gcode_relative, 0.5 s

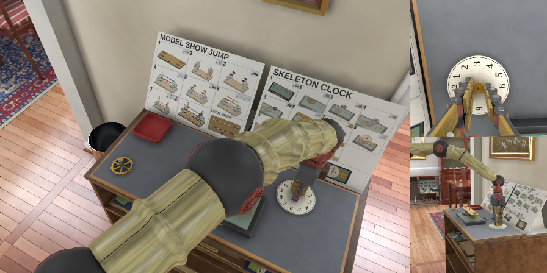R 764 -278 43, 0 0 -100, -100 2 0, 19. Base. Camera 200 -225 895, 58 27 -77, 44 -90 1

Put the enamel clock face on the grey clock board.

G91 G1 X0.4 Y0.1 Z-3.3 A0.0 B-0.4 C0.0 S35.3
